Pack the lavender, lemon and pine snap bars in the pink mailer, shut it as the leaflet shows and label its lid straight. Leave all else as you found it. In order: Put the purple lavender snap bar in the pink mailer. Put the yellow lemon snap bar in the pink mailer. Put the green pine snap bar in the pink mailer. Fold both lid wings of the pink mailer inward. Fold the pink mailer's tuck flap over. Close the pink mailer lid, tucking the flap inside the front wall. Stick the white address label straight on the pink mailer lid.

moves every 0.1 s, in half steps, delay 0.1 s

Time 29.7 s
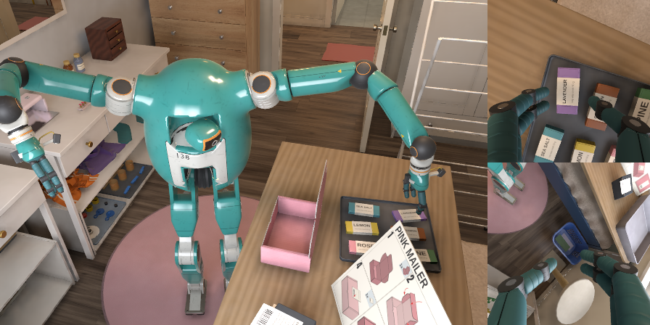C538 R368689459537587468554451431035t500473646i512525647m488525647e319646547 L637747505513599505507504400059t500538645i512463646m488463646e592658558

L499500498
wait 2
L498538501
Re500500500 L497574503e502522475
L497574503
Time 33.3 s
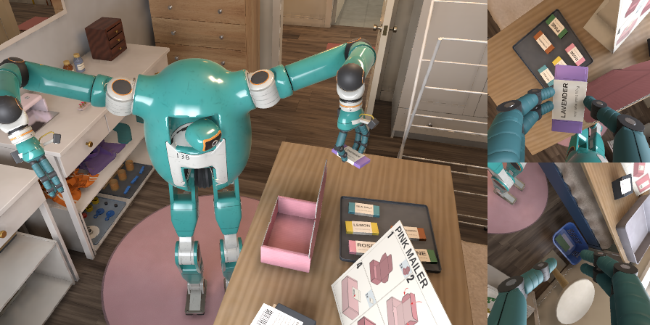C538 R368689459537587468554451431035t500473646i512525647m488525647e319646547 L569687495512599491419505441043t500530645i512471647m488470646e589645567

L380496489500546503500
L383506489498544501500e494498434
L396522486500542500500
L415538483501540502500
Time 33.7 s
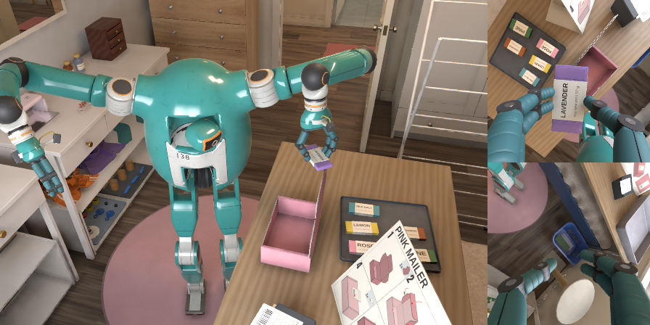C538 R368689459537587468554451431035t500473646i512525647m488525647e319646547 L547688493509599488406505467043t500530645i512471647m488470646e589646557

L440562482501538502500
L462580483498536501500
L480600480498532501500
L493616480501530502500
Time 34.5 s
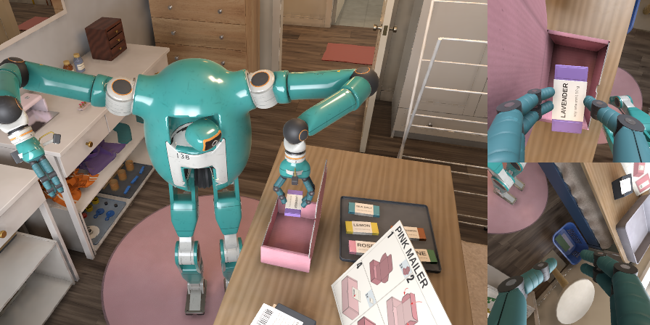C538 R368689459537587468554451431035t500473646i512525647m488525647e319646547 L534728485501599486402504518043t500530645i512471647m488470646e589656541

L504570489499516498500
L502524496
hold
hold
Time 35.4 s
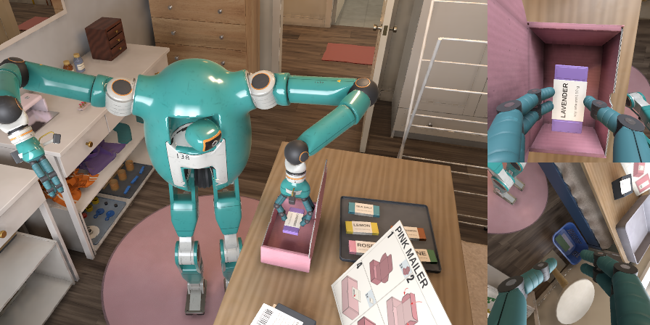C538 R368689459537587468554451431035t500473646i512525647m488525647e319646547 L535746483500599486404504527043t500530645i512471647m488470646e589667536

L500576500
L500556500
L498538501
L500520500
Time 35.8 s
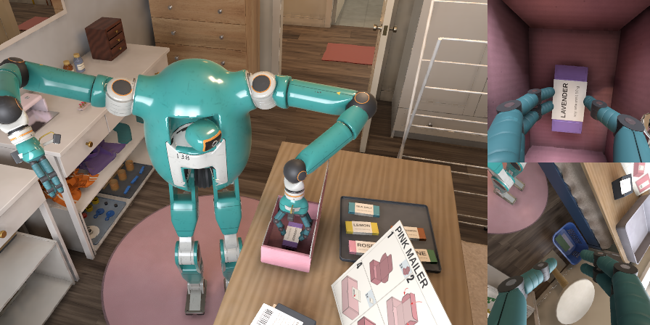C538 R368689459537587468554451431035t500473646i512525647m488525647e319646547 L535760483500599486404504528043t500530645i512471647m488470646e588673534

hold
hold
hold
Lt500488497i500510498m500510498
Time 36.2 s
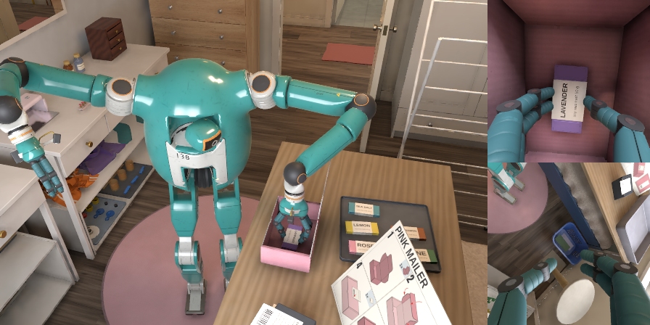C538 R368689459537587468554451431035t500473646i512525647m488525647e319646547 L535761483500599486404504528043t500530645i512471647m488470646e588674534

Lt500496499i500504499m500503499
Lt500501500i500499500m500499500
Lt500502500i500498500m500498500
Lt500504500i500497500m500497500
Lt500505500i500496500m500496500
Lt500509501i500493500m500493500
Lt500511502i500495500m500493501
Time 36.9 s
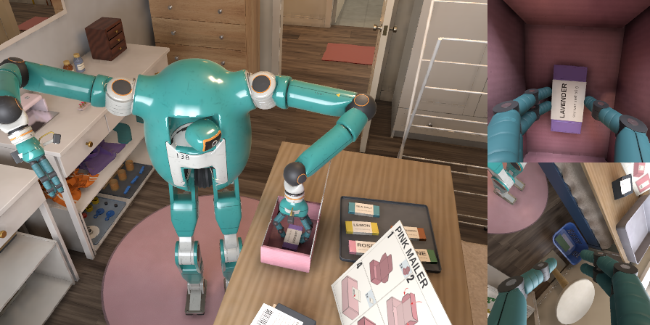C538 R368689459537587468554451431035t500473646i512525647m488525647e319646547 L535762483500599485404504528049t500531644i512465647m488466646e588674533

Lt500512502i500497500m500493501
Lt500513502m500495501
L497500503t500513502
L497460503t500512502
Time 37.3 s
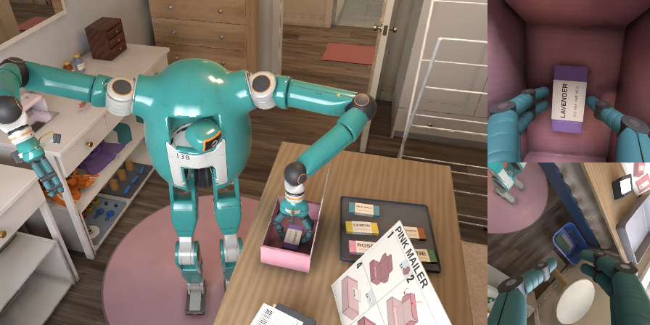C538 R368689459537587468554451431035t500473646i512525647m488525647e319646547 L535761483500599485404504528058t500536645i512463647m488460647e588674534

L498416501t500509501m500501500
L500390500499498498500t500497500m500503500e504436523
L500386503500494500500t500494499
L497382505501486502500t500493499
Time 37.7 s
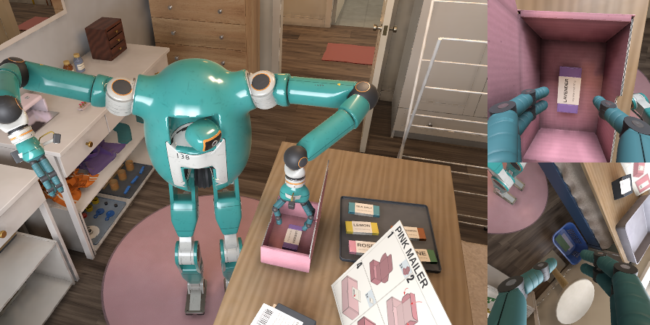C538 R368689459537587468554451431035t500473646i512525647m488525647e319646547 L535743483501599485404505526066t500544646i512463647m488461647e589666537

L495382510501476502500
L495378510500472500500
L493376511501470502500
L496378511503470500500
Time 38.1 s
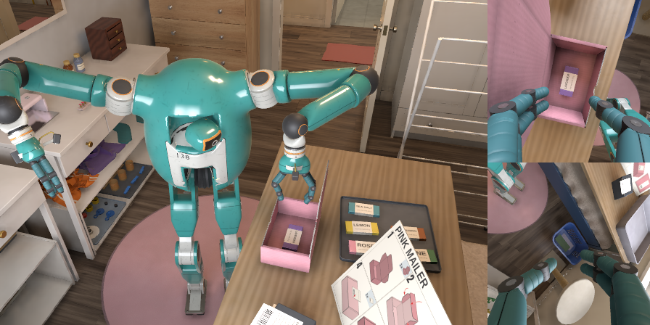C538 R368689459537587468554451431035t500473646i512525647m488525647e319646547 L534718485503599485400504509060t500539645i512463647m488462647e589655542

L501384510503468500500
L516400507501466502500
L537416503500464500500
L560438499502462499500
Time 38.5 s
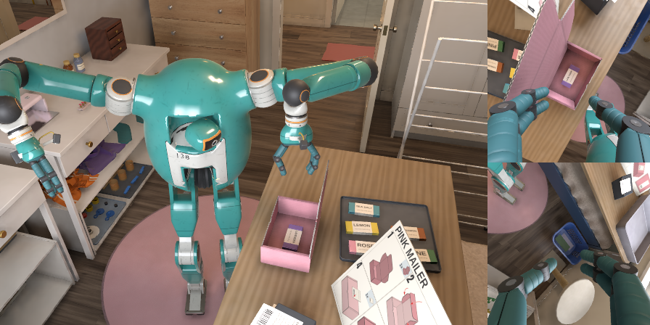C538 R368689459537587468554451431035t500473646i512525647m488525647e319646547 L538692487507599486402504480060t500539645i512463647m488462647e587647545

L580460495502458499500
L601480493500456500500
L616496491500454500500
L614512493502454499500
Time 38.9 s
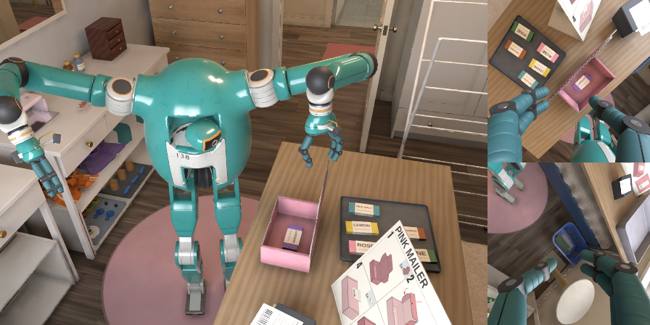C538 R368689459537587468554451431035t500473646i512525647m488525647e319646547 L555686486510599489411504454060t500539645i512463647m488462647e588647551

L607526493502454499500
L588544496500456497500
L574564501499458498500
L558586506499460498500
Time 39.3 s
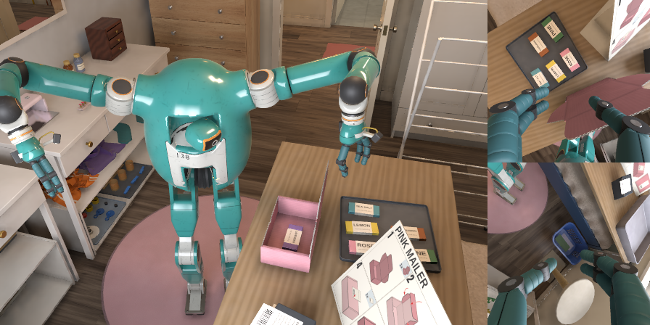C538 R368689459537587468554451431035t500473646i512525647m488525647e319646547 L578695485513599494435504424060t500539645i512462647m488462647e590648559

L543602511499460498500
L534614513499460498500
L530618514500462500500
L529622515500462500500
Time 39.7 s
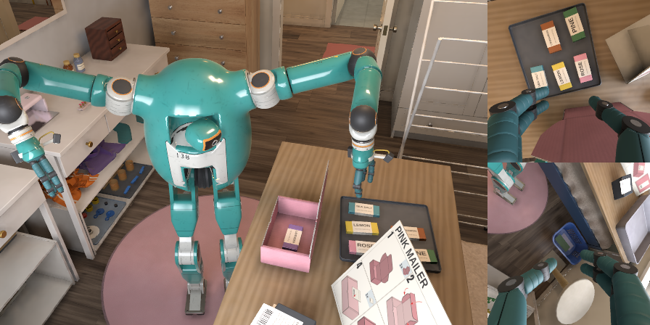C538 R368689459537587468554451431035t500473646i512525647m488525647e319646547 L586719488514599498460504408060t500539645i512462647m488462647e591650561

L527620514499462498500
L529618515499462498500e503520476
L526612515500466500500
L516566507500480500500
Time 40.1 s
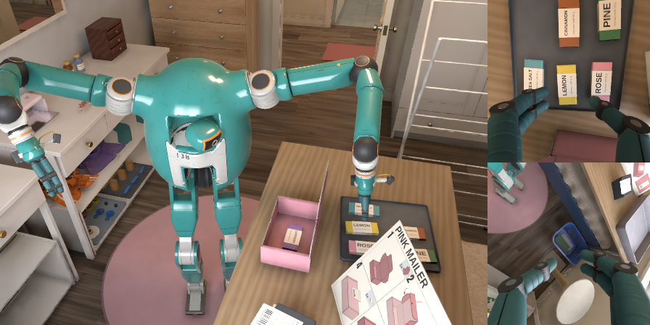C538 R368689459537587468554451431035t500473646i512525647m488525647e319646547 L592744491514599502487504401060t500539645i512462647m488462647e592655556

L507526505500492500500
hold
hold
hold
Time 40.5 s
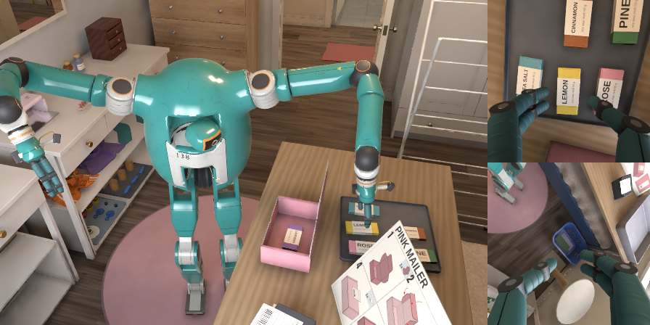C538 R368689459537587468554451431035t500473646i512525647m488525647e319646547 L593747492514599503491504401060t500539645i512462647m488462647e592656555

hold
L497538500
L496572501
L497574503
L500550500
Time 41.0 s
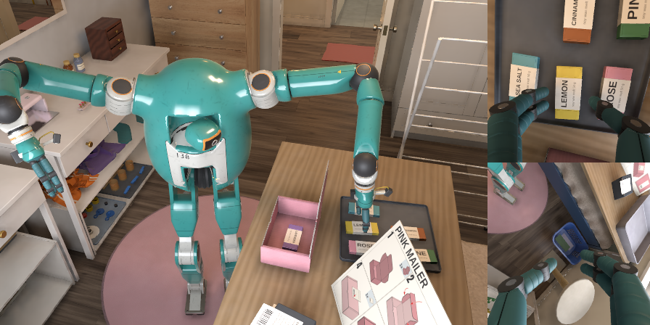C538 R368689459537587468554451431035t500473646i512525647m488525647e319646547 L593755492514599503490504401060t500539645i512462647m488462647e592659553

L498526501
L498508501
Lm500501500
hold
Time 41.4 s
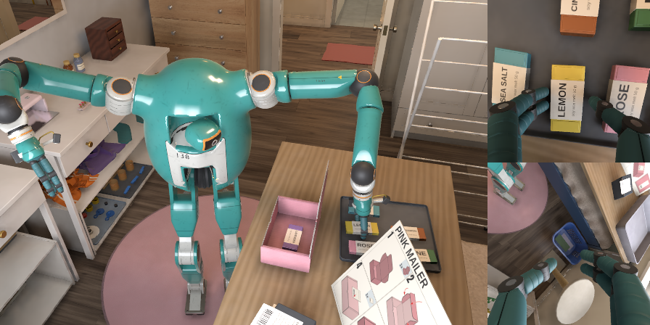C538 R368689459537587468554451431035t500473646i512525647m488525647e319646547 L593761492514599502490504401060t500539645i512462647m488462647e592662551

Lt500496501i500504500m500505500
Lt500488500i500512500m500512500
Li500512500
Lt500488500i500511500m500512500
Lt500497499i500502499m500503499
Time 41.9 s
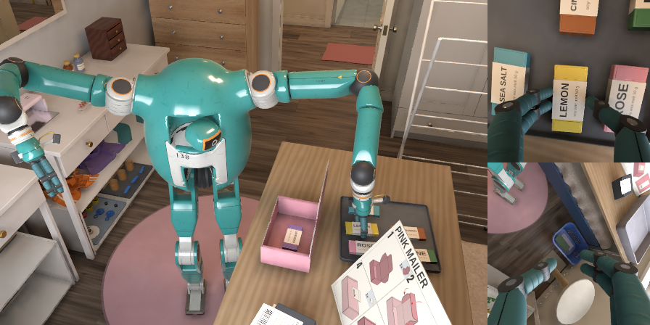C538 R368689459537587468554451431035t500473646i512525647m488525647e319646547 L592761491514599502490503401045t500532646i512470647m488469647e592662551

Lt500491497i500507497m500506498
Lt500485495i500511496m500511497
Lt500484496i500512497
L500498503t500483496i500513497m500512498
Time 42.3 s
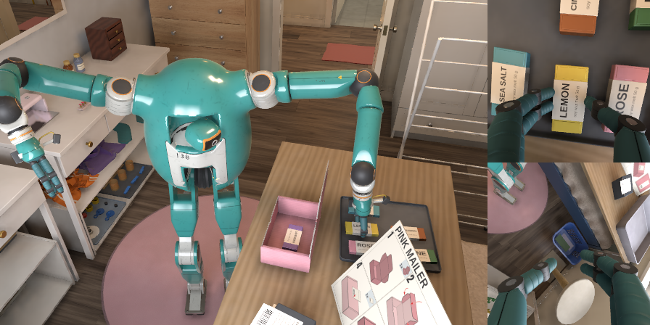C538 R368689459537587468554451431035t500473646i512525647m488525647e319646547 L592761491514599502490504401043t500531645i512471646m488470646e592662551

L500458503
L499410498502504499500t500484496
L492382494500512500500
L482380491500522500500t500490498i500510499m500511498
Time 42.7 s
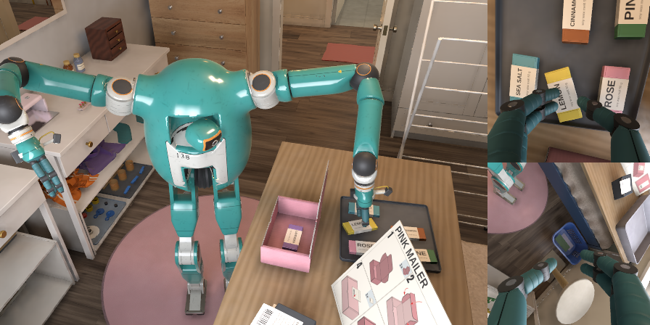C538 R368689459537587468554451431035t500473646i512525647m488525647e319646547 L592749491514599502488504401021t500518642i512481644m488479645e592658554

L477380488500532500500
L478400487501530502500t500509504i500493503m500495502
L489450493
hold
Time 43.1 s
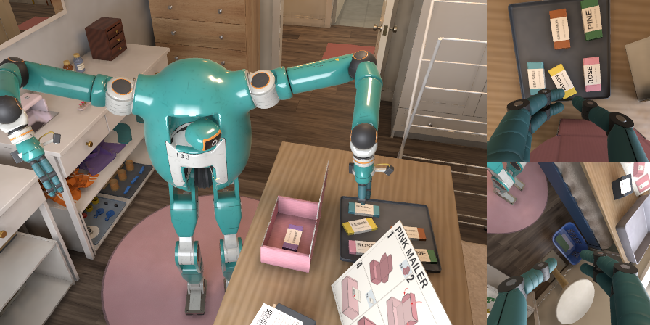C538 R368689459537587468554451431035t500473646i512525647m488525647e319646547 L588726489514599499469504405022t500520644i512481646m488481645e591651561

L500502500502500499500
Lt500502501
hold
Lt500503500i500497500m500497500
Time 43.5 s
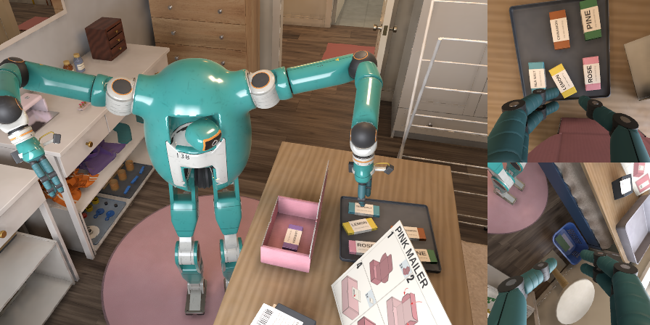C538 R368689459537587468554451431035t500473646i512525647m488525647e319646547 L588726489515599500469504405030t500524645i512478646m488478646e591651560

L503512503500490500500t500510500i500489500m500489500
L506530508500474500500t500514500i500485500m500485500
L508542509500466500500i500488500
L509546508498464501500m500493500
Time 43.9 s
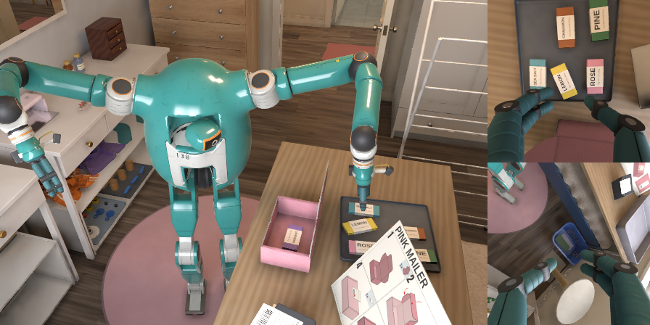C538 R368689459537587468554451431035t500473646i512525647m488525647e319646547 L589730490515599502480505402051t500534646i512467646m488467646e591652560

L508546509498464501500
L508544509499464498500
L509546511500464500500
L509546511500464500500
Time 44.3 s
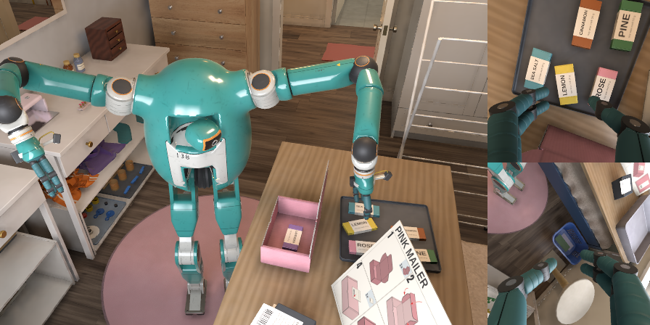C538 R368689459537587468554451431035t500473646i512525647m488525647e319646547 L590740492514599505508504400059t500538645i512463646m488463646e592654558

L505532506500474500500
hold
hold
L500500500
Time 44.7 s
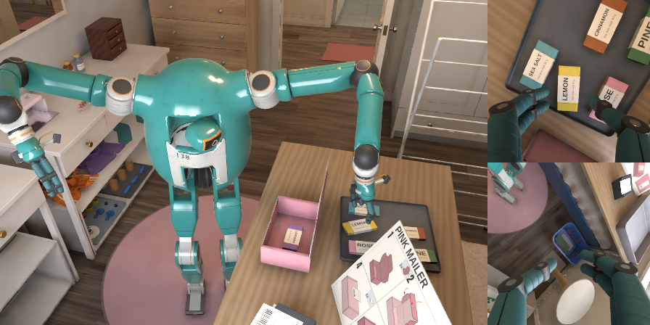C538 R368689459537587468554451431035t500473646i512525647m488525647e319646547 L591745493513599507522504403059t500538646i512463646m488463646e592656556

hold
hold
L501502502
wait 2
L500542500
L501580502
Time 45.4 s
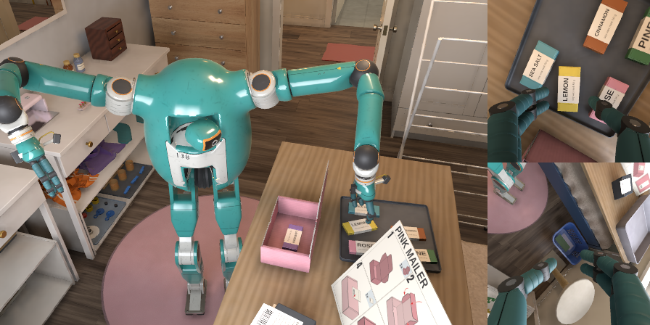C538 R368689459537587468554451431035t500473646i512525647m488525647e319646547 L592746493513599507522504403059t500538645i512463646m488463646e592657555

L501582502
L502556499
L500528500
L498508501
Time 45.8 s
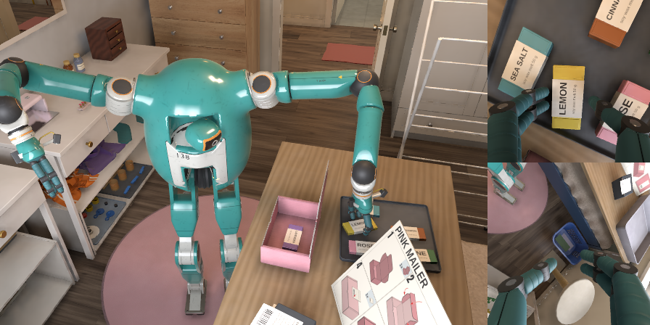C538 R368689459537587468554451431035t500473646i512525647m488525647e319646547 L592761494512599507522504403059t500538645i512463646m488463646e592663551

hold
hold
Lt500496500i500504500m500504500
Lt500488500i500512500m500512500
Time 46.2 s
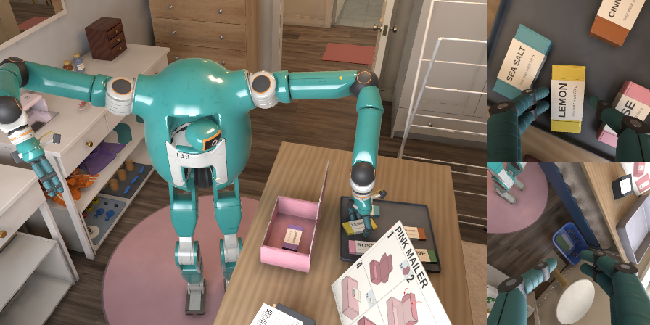C538 R368689459537587468554451431035t500473646i512525647m488525647e319646547 L592761494513599506522503403059t500538645i512463646m488463646e592663551

hold
Lt500488500i500511500m500511500
Lt500495499i500503499m500503499
Lt500489497i500507498m500507498
L500498503t500483495i500511497m500511497
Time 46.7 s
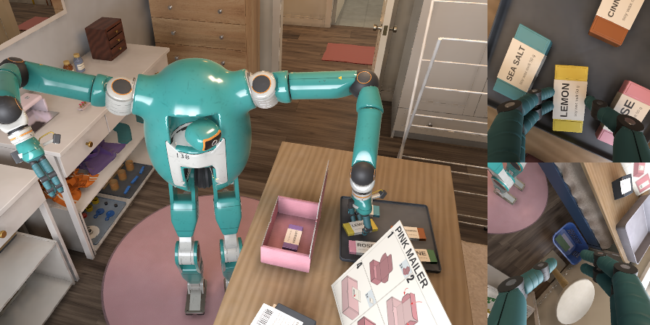C538 R368689459537587468554451431035t500473646i512525647m488525647e319646547 L592761493513599506522503403044t500532646i512471647m488470646e592663551

L500460503
L499414498500504500500t500483495i500513497m500513497
L493388495500512500500
L485386492500522500500
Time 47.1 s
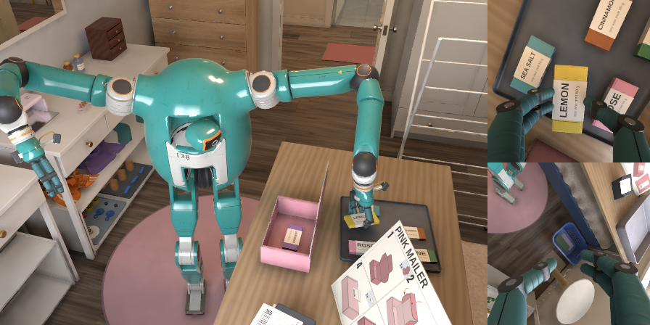C538 R368689459537587468554451431035t500473646i512525647m488525647e319646547 L591746493513599506518503402043t500530645i512471647m488470646e592657556

L480386488502534499500
L476384484503542500500
L475382482501544502500
L474384485500542500500
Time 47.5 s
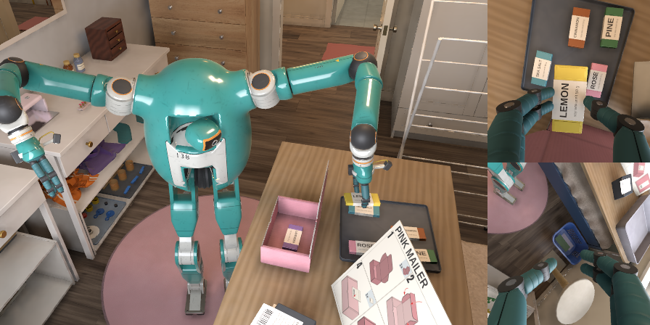C538 R368689459537587468554451431035t500473646i512525647m488525647e319646547 L586721490514599502489504401043t500530645i512471647m488470646e591651560

L474386485500544500500
L471388485501544502500
L461400485501544502500
L451414489500546500500
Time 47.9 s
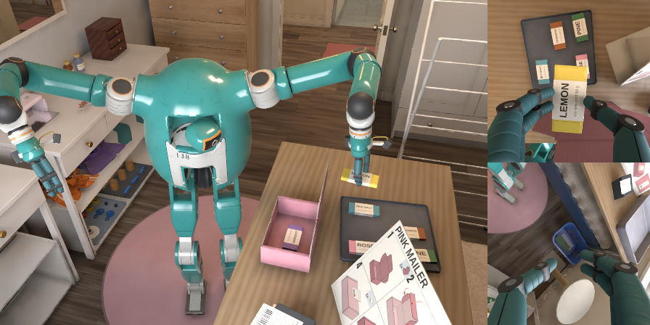C538 R368689459537587468554451431035t500473646i512525647m488525647e319646547 L581700487514599498462503408043t500530645i512471647m488470646e590648561

L435434495502548499500
L423452499502548499500e493488477
L408472502500550500500e493488477
L397488506498550501500
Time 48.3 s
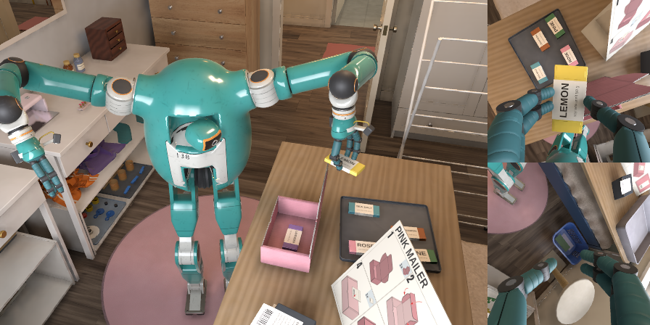C538 R368689459537587468554451431035t500473646i512525647m488525647e319646547 L563686486513599492428504431043t500530645i512471647m488470646e589646555

L393502507501550502500
L396506507501550502500
L410524505500548500500
L426542502500546500500
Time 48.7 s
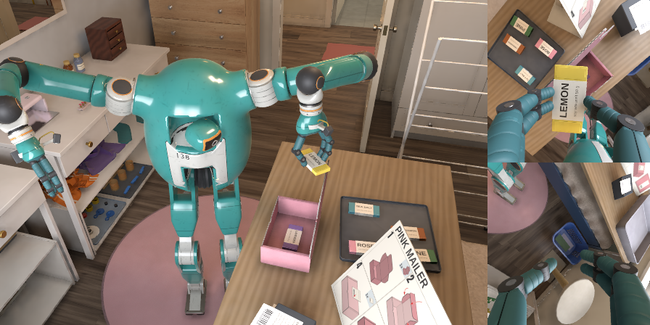C538 R368689459537587468554451431035t500473646i512525647m488525647e319646547 L542688488510599488408505462043t500530645i512471647m488470646e587646546

L449564496501542502500
L468582493501540502500
L487600490498538501500
L499612490498536501500
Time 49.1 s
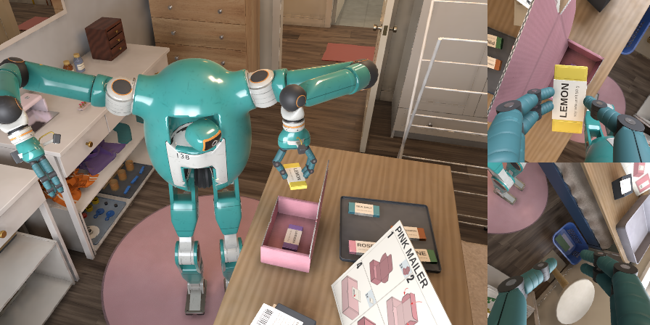C538 R368689459537587468554451431035t500473646i512525647m488525647e319646547 L534703487506599487401505489043t500530645i512471647m488470646e587649542

L507618489500534500500
L507620486500536500500
L507620486499536498500e504536489
L507612489497532500500
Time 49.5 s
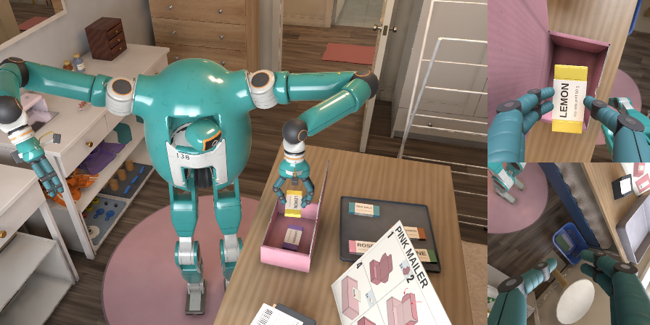C538 R368689459537587468554451431035t500473646i512525647m488525647e319646547 L534731484502599486402505519043t500530645i512471647m488470646e589660540

L503570495498520501500
L503524500500506500500
hold
hold
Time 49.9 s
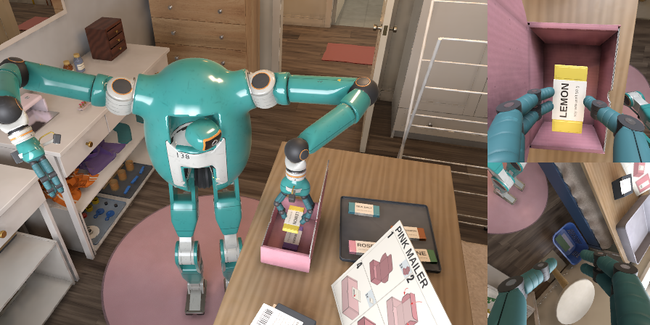C538 R368689459537587468554451431035t500473646i512525647m488525647e319646547 L535740483500599485404504528043t500530645i512471647m488470646e589663539

hold
hold
L499536498
L499570498
L500576500
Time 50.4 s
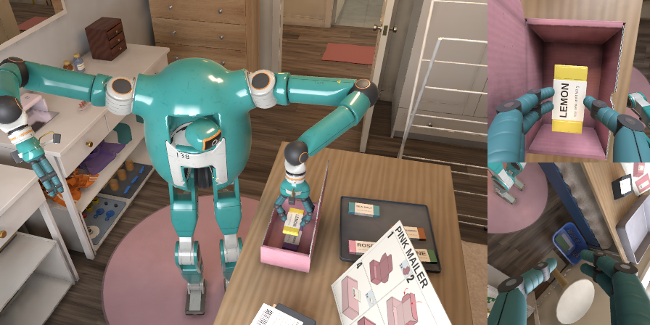C538 R368689459537587468554451431035t500473646i512525647m488525647e319646547 L535747483500599485404504528043t500530645i512471647m488470646e589667537

L502564499
L500550500
L498534501
L500518500
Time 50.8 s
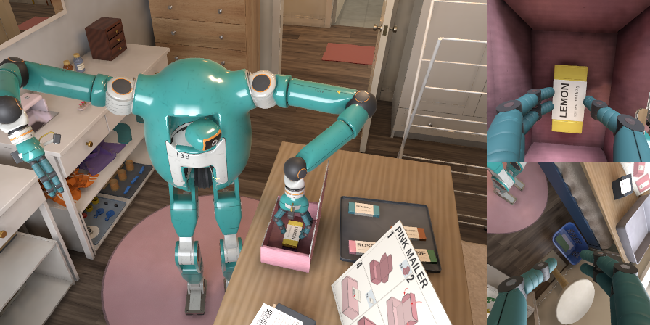C538 R368689459537587468554451431035t500473646i512525647m488525647e319646547 L535758483500599485404504528043t500530645i512471647m488470646e588672535

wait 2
Lt500488497i500511498m500510498
Lt500496499i500504499m500504499
Lt500501500i500499500m500499500
Lt500502500i500498500m500498500
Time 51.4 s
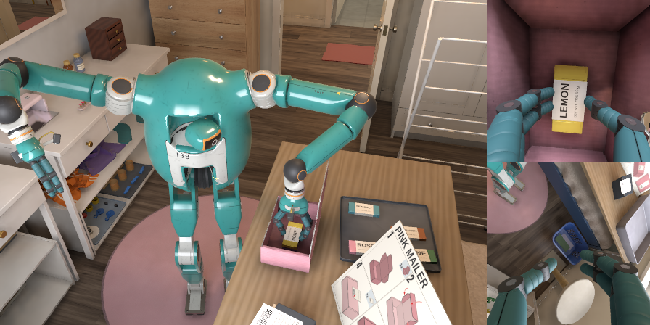C538 R368689459537587468554451431035t500473646i512525647m488525647e319646547 L535759483500599485404504528044t500531645i512471647m488470646e588673535

Lt500503500i500497500m500497500
Lt500504500i500496500m500496500
Lt500506500i500494500m500494500
Lt500504500
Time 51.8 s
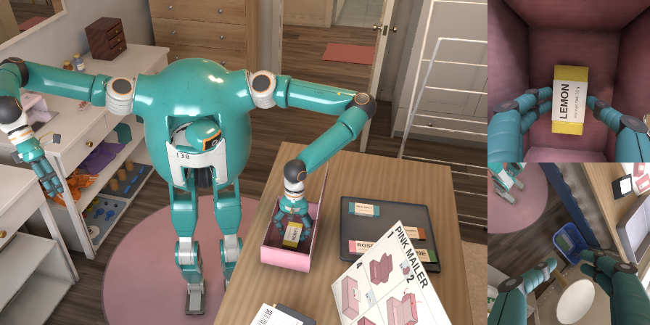C538 R368689459537587468554451431035t500473646i512525647m488525647e319646547 L535759483500599485404504528051t500535645i512467646m488467646e588674535

hold
hold
L500492500
L500454500
L500412500
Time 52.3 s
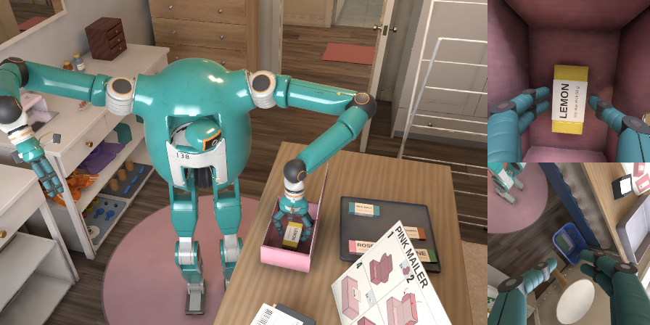C538 R368689459537587468554451431035t500473646i512525647m488525647e319646547 L535759483500599485404504528058t500538645i512463646m488463646e588673535

L498388501500496500500
L497386503500492500500
L494382502501484502500e497444515
L493378504501476502500
